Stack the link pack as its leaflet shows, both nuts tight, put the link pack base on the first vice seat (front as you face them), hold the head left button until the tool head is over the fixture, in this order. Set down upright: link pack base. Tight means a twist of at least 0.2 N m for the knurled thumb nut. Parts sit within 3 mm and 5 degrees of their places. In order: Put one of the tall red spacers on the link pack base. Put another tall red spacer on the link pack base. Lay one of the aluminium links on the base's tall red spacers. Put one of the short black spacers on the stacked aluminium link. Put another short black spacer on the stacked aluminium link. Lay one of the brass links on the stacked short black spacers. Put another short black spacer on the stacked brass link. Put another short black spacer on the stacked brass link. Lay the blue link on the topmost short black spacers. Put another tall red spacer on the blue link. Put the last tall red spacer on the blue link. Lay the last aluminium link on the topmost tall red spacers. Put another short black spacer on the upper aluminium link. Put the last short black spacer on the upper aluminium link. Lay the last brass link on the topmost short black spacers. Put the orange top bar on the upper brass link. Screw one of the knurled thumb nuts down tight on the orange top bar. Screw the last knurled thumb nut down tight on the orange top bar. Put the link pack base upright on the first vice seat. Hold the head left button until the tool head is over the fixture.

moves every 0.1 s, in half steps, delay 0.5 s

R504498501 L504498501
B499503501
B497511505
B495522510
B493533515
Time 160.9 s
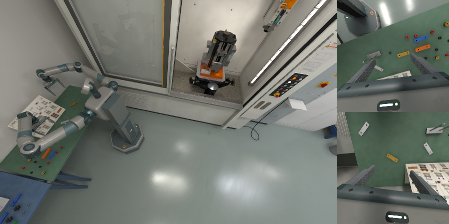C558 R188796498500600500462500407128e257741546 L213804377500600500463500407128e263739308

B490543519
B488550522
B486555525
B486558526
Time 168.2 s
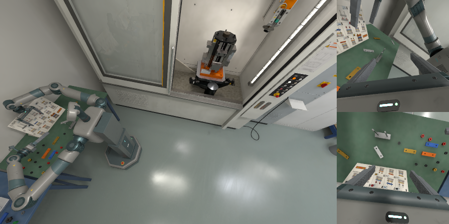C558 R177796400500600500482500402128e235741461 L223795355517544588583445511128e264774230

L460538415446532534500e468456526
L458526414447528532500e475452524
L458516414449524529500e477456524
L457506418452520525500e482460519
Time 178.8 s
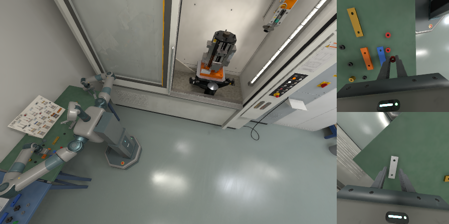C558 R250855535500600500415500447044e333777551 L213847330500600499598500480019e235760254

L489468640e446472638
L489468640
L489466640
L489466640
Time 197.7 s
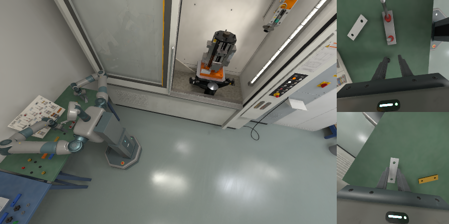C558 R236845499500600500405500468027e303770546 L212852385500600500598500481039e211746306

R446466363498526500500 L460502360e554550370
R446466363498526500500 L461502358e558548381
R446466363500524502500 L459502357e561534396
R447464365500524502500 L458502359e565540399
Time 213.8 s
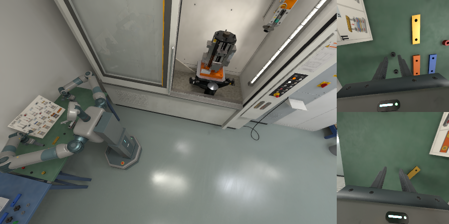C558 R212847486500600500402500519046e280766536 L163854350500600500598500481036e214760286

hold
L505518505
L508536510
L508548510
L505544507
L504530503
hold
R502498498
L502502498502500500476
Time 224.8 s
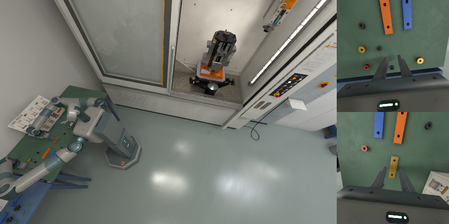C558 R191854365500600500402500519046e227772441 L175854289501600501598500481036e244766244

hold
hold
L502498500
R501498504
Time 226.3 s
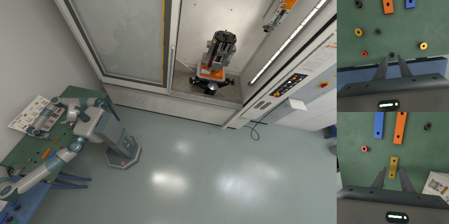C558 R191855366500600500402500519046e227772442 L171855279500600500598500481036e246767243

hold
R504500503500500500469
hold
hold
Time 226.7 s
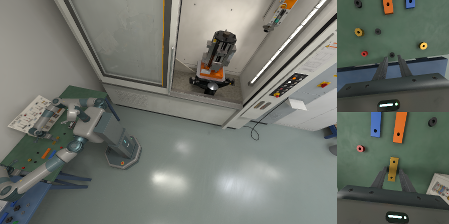C558 R191862366500600500402500520046e227776441 L171855279500600500598500481036e246767243

hold
hold
hold
R504470509
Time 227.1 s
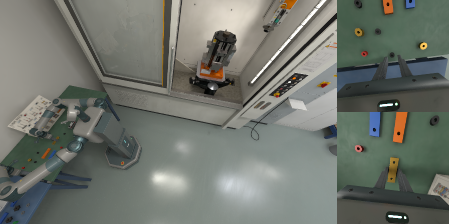C558 R191863366500600500402500520027e227777441 L171855279500600500598500481036e246767243

R508442520
R513420547
R521412578
R527416603
R530422618
R532428625
R532432627500498498500
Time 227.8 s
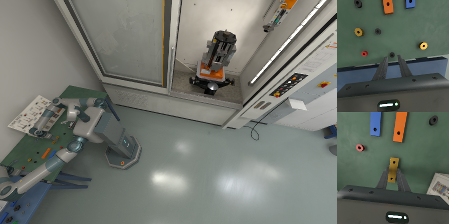C558 R191858368500600500402500520027e227772445 L171855279500600500598500481036e246767243

R534432627e538456616
R534434627e545458615
R534436625e550458610
R532440618
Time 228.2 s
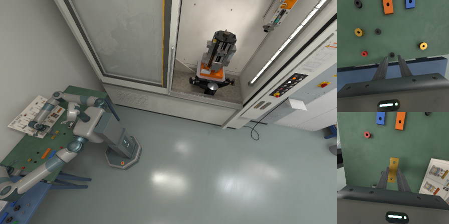C558 R195846383499600500402499520027e229764463 L171855280500600500598500481036e246767243

R528448603
R522458584
R516472554
hold
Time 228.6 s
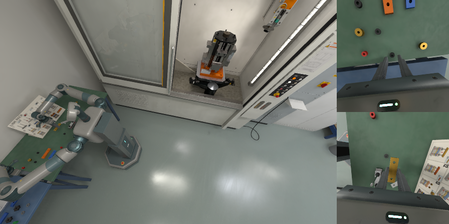C558 R199835403500600500402500519027e236757482 L171855279500600500598500481036e246767242

hold
hold
hold
hold
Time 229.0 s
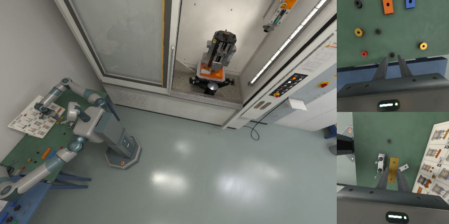C558 R203828419500600500402500519027e243753495 L171855280500600500598500481036e246767242

hold
hold
hold
R517498497
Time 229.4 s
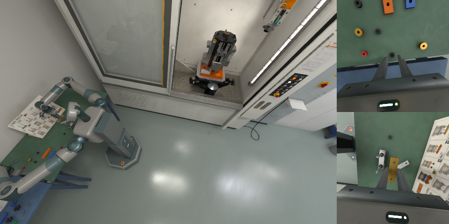C558 R203827421500600500402500519027e243753496 L171855279500600500598500481036e246767242

R532498492
R549500489
R558500485
R562502484
R560504485
R551510488
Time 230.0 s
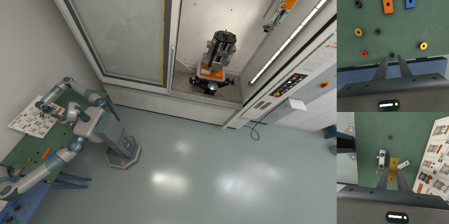C558 R205827420500600500402500519027e244752496 L171855279500600500598500481036e246767242

R538516491
R525520495
R515520499
R506514499
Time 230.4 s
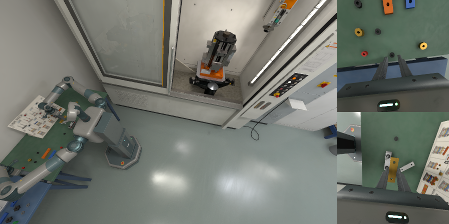C558 R214828418500600500402500519027e244752497 L171855279500600500598500481036e246767242

hold
R504502501
hold
hold
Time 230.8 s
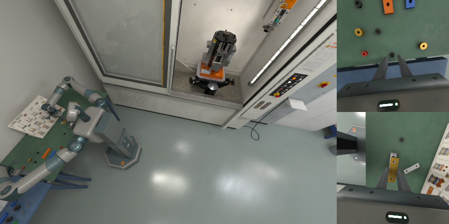C558 R219831416500600500402500519027e244753497 L171855279500600500598500481036e246767243

hold
R502514502
R502534502e494518499
R502558502e490534498
R502570500e490540500 L502500502
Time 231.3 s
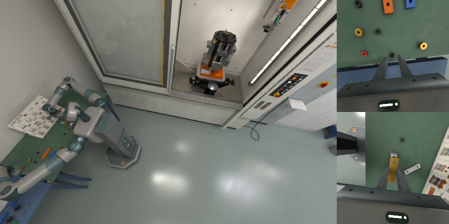C558 R219832416500600500402500519027e244754497 L171855279500600500598500481036e246767242

R504574501e488548498 L501516506
R504570501e490542498 L500534510
R504558501 L500544510
R502544500 L500542508
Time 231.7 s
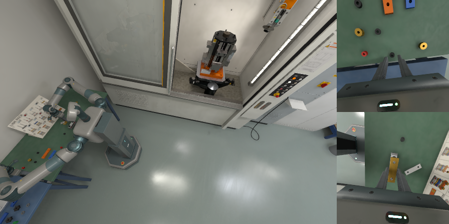C558 R219836416500600500402500519027e243756497 L171855279500600500598500481036e246767242

R502528500 L501526504
hold
L504502501
R504500503500500502519 L504498501500500500476
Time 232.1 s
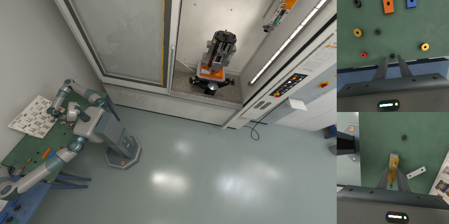C558 R219848416500600500402500519027e242763496 L171859281500600500598500481036e244768243

hold
hold
R502498502
hold
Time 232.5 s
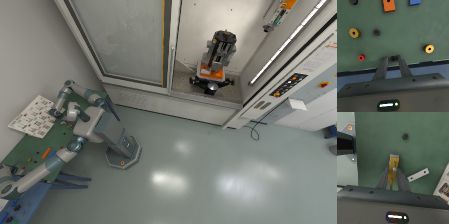C558 R219852416500600500402500519027e241765496 L171863281500600500598500481036e243769244

hold
L502498500500500502490
R503494505 L502494502
R507478518 L504472509e497486504
R510462541 L508448524e497476505
R515460578 L515434556e491466513
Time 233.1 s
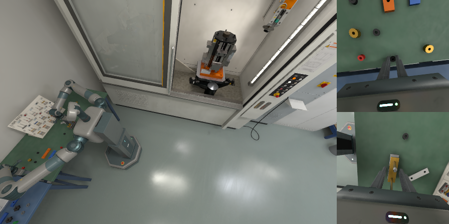C558 R219852416500600500402500519046e241765496 L171863281500600500598500481020e243769244

R520472614 L525434589
R516486638 L530444616
R505494650 L534454629500500498500
R493498651e591508597 L534464635
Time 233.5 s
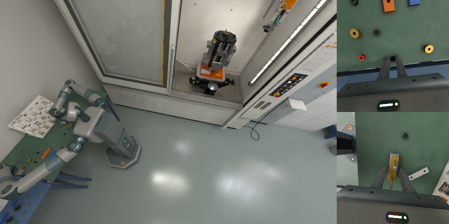C558 R219849418500600500402500519046e243763498 L171860282500600500598500481019e244768244

R482500651e587508585 L536468636
R476500650e583510574 L536470636
R474502652e579514565 L536470638
R473502650e573512555 L536470638
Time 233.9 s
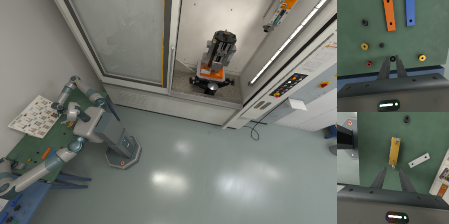C558 R221846438499600500402499519046e255763515 L175851298499600499598501481019e241763247

R474502644 L536470638
R478500624 L536470638e446466587
R483500598 L536470638e447466593
R490500563 L536472638e448470600
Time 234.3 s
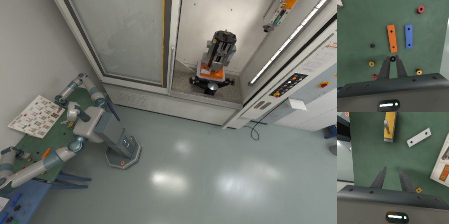C558 R217846461500600500402500519046e269764528 L180846319500600500598500481019e233758256

L536472636e451472602
R500498512 L536472636e454474607
L536470636e459474612
L536470636e463476615
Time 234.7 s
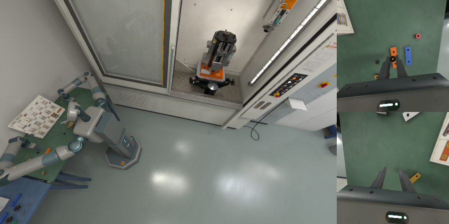C558 R213847482500600499402500519046e279766535 L185842341500600500598500481019e225753269

L536472636e469476618
L536472636
L536472636
L536472636
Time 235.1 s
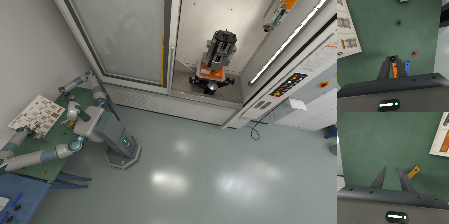C558 R212847486500600500402500519046e280766536 L190838363500600500598500481019e217748285

L536472636
L535472631
L533472623e499490618
L528476605e504490603
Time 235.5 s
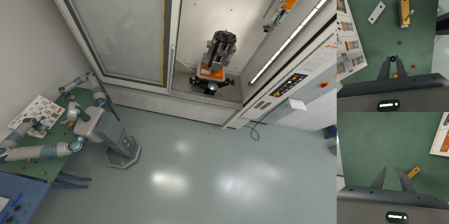C558 R212847486500600500402500519046e280766536 L195833385500600499598500481019e213744304

L524480584
L516488552
hold
hold
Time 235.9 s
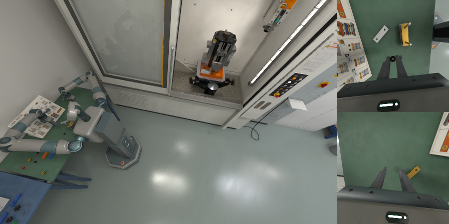C558 R212847487500600500402500519046e280766536 L200829406500600499598500481019e211742324

L502498500
hold
hold
hold
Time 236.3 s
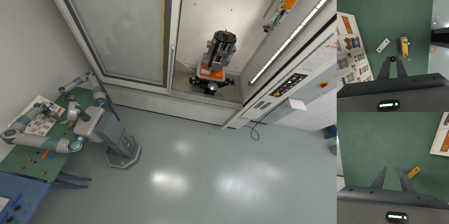C558 R212847487500600500402500519046e280766536 L203827417500600500598500481019e212740334

hold
R501498496
R501498494
hold
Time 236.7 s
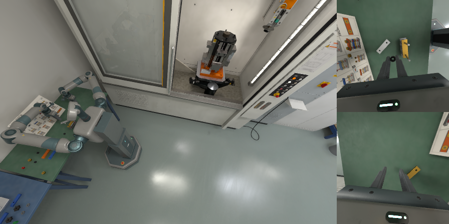C558 R212847486500600500402500519046e280766536 L203827417500600500598500481019e212740334

hold
hold
hold
hold
hold
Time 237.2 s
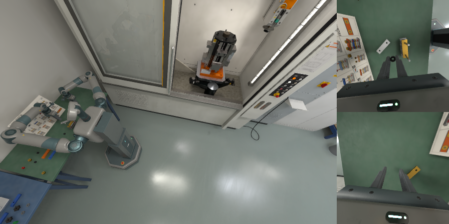C558 R212847486500600500402500519046e280766536 L203827417500600500598500481019e212740334

L516498489
L531498480
L545498470
L554500464
L558502463
L558504465
R500498498 L549510469
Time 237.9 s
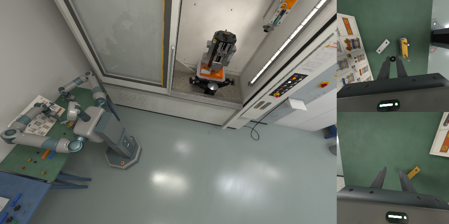C558 R212847486500600500402500519046e280766536 L204827416500600500598500481019e212740333

L540516475
L526522483
L514522491
L505516495
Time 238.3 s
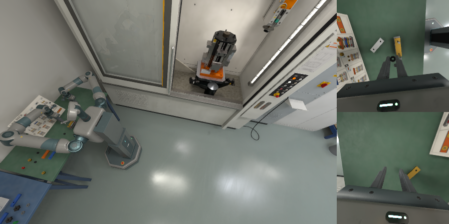C558 R212847486500600500402500519046e280766536 L213827411499600500598501481019e213738329

L503508496
hold
hold
hold
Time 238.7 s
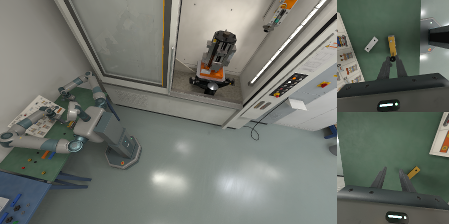C558 R212847486500600500402500519046e280766536 L217831408500600500598500481019e212739327

L500514498e497506505
L500532498
L502552498
L502564498
L502568498
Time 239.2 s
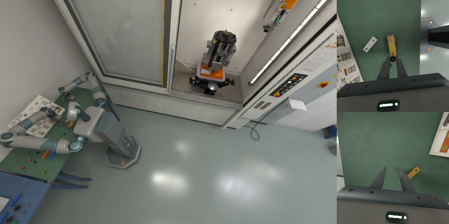C558 R212847486500600500402500519046e280766536 L218832408500600500598500481019e212739327

L502564498
L502554498
L503540496500500500520
L503526496
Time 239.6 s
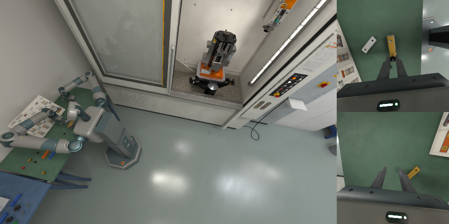C558 R212847486500600500402500519046e280766536 L217839408500600500598500481019e211742328

L502512498502500500500
hold
hold
hold
